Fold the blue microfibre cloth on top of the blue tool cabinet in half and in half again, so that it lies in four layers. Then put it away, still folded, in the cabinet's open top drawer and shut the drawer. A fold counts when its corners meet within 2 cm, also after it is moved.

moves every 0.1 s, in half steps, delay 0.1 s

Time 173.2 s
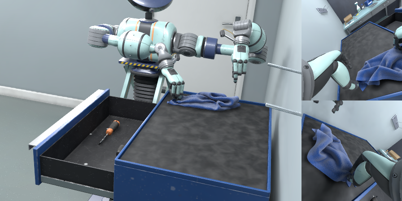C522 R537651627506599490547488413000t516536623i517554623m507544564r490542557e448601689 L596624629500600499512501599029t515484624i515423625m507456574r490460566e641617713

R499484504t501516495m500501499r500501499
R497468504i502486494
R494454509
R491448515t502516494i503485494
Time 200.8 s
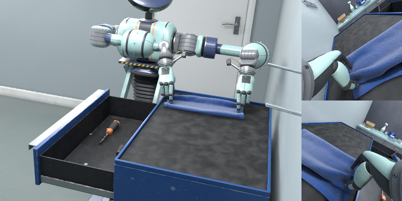C522 R533651629521598497485500401032t515515624i515580625m506543574r490540566e450601689 L601651615500600500523500597031t515485624i515422625m506457575r490460566e641619713

R503502509500502500500 L501500506t500502500
Rt500494500 Lt500499500
Lt500498500
Rt500505500i500497500 Lt500495500i500503500m500500499
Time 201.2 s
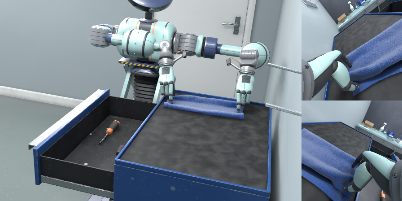C522 R533651630521598497484500401040t515509624i515585625m506543574r490540566e450600689 L601651615500600500523500597036t515488624i515417625m506457575r490460566e641619714

Rt500513500i500490500m500500498r500501498 Lt501492500i501509500m500500497r500500498
R502500502t500520498i501482498m500500497r500500497 Lt501488499i501514500r500500497
Rt501520497i502481498m500500497 Lt501490499i501512499m500500497
Rt500513498i501488498m500500497r500500497 Lm500500497r500500497
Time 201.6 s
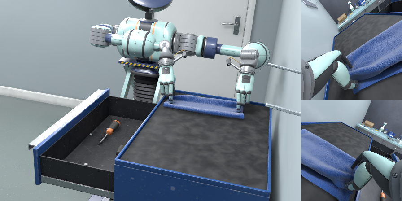C522 R533651630521598497484500401026t516519624i515576625m506543572r490541564e450600689 L601651615500600500523500597025t516480624i515423625m506457572r490460564e641619714

Rm500500497r500500497 Lt500496500i500505500m500500497r500500497
Rt499501501i499499501m500500497 Lt499499500i499502500m500500497
Rt499499501i499501501m500500497r500500497 Lt499500500i499500500m500500497r500499498
Rt499498501i499502501m500500497 L501496504i500501500
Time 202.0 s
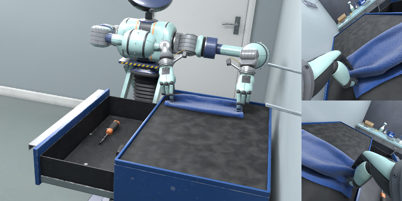C522 R533651630521598497484500401009t516531622i516565624m506543569r490540561e450600689 L601651615500600500523500597015t516474624i516431625m506457569r490460561e641619714

Rm500501499r500501499 L501486508t500502501i500499501m500500501r500500501
Rt500498501m500500501r500501501 L500476510t500504501i500498501m500500505r500501504
Rm500500503r500500502 L499470508t500504501m500500506r500501506
Rt500498501i500502501m500500503r500500503 L498474502t500503500i500498500m500500502
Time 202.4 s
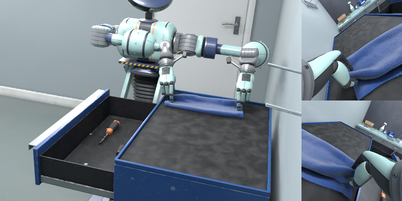C522 R533651630521598497484500401011t515529623i516566624m506544567r490541559e450600689 L601649616500600500523500597018t515476624i515429625m506457569r490460562e641619714

Rm500500503 L495486493m500500502
Rm500500503r500500502 L493496484m500500502
Rr500500502 L493504482
Rm500500502 L495508485
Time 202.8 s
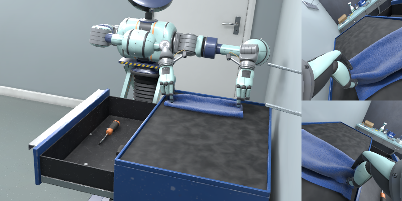C522 R533651630521598497484500401012t515528624i516568625m506543571r490541562e450600689 L600646614500600500523500597021t515478624i515427625m506457573r490460566e640617711

L496512489
Rr500500501 L497512491
Rm500500501 L499512494
L499514494
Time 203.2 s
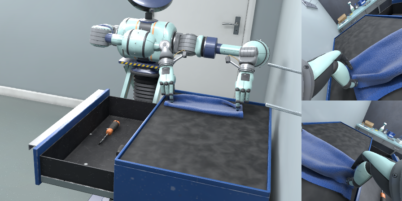C522 R533651630521598497484500401012t515528624i516568625m506543572r490541564e450600689 L599648611500600500523500597021t515479624i515427625m506457574r490460566e640617709

L499516496
L500514498
hold
hold
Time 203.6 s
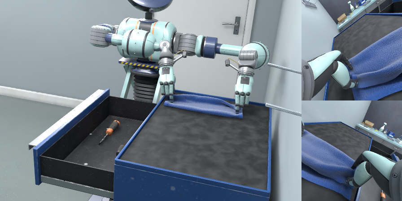C522 R533651630521598497484500401012t515528624i516568625m506543573r490541564e450600689 L599651610500600500523500597022t515479624i515428625m506457574r490460566e639617709

hold
Rt499498500i499501500 Lt500503500i500497500
R501502504t499487502i499512502m500500501r500499501 L501504504t499507500i499492500
R503502507t499470501i499527501 L503504509t499512500i499487500
R503502507500502502500t500466500i500532499m500500502r500500502 L503502509t500517500i500484499
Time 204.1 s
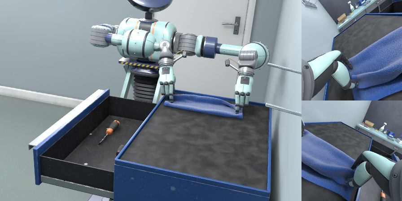C522 R533650631521598496484500401029t515517626i515579627m506543573r490540565e450600690 L599651610500600500523500597029t515483624i515422625m506457574r490460566e639617709

R503502509t500467496i500530495r500500501 L503502509t500520500i500481499
R503502509500502500500t500475494i501523494 L503502509t501521498i501480498
Rt500482493i501515494 L503502509t501520497i501480497
R501500508i501508496 L503500509t501519496i501482496
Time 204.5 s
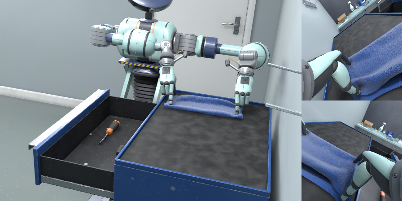C522 R533651632521598496482500402080t515482621i516611622m506543575r490540566e450600690 L599651611500600500523500597063t515506623i515399624m506457574r490460566e640617710

R503500509t500501501i500498501 L502500511t501515496i501485495
R503500509t500507503i500496502 Lt500507498
R503502509500502500500t500508504i500496502 L503500509t500497502i500501501
Ri500496501 L503500509t499493503i499507504
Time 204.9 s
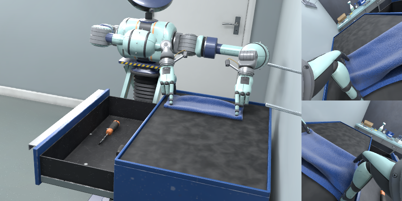C522 R534651633521598496482500402076t515485622i516608623m506543575r490540566e450600690 L599652613500600500523500597083t516519620i516385619m506457574r490460566e640618711

R503502509i499496501 L503500509t499493503i499509504
R503502509 L501502508i499507503
R503502509i499500500 L503502509t500498501i500505502
R503502509502502500500 L503502509i500505502
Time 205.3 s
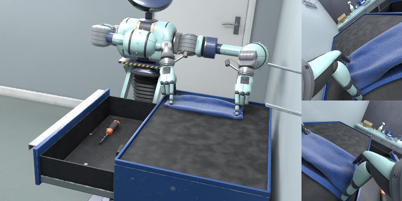C522 R534651634521598495481499402071t515487623i515603624m506543575r490540566e451600690 L599652614500600500523500597073t515513623i515392623m506457574r490460566e641618712

R503502509 L503502509
R503502509i499500500 L503502509
R503502509 L503502509i500504501
R503502509500502500500 L503502509
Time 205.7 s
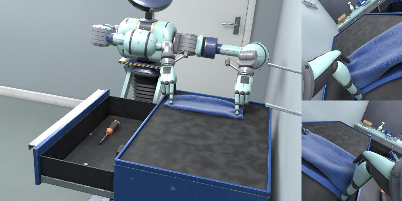C522 R534652635521598496481500402073t515488623i515607623m506543575r490540566e451600690 L600652615500600499523501597072t515512623i515394623m506457574r490460566e641619713

R503498509 L503498509
R503486507i500498501 L503488509
R503478505 L501478506i501503501
R501472504 L501472504
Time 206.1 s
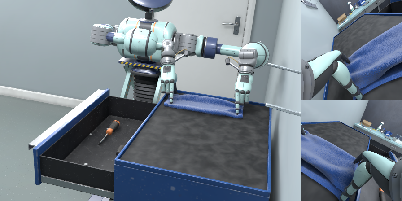C522 R534649636520598495480499402072t515487623i515605624m506543575r490540566e451598690 L600650616500600500523500597070t515512623i515397624m506457574r490460566e641619714

R499472504 L500472502i500498500
R500482502i501501500 L500482502
Li500497499
hold
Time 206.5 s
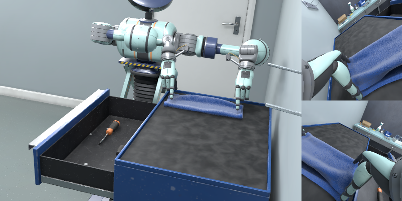C522 R534646636520598495480500402072t515487623i515605624m506543575r490540566e451597690 L600647616500600500523500597071t515512623i515395624m506457574r490460566e641618713

hold
hold
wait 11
R500492510500498500500t499505502i499497501 L500490502t500493501i499510502
R501486516500496500500t499508502i499494502 L498484502498502500500t500489501i499513502
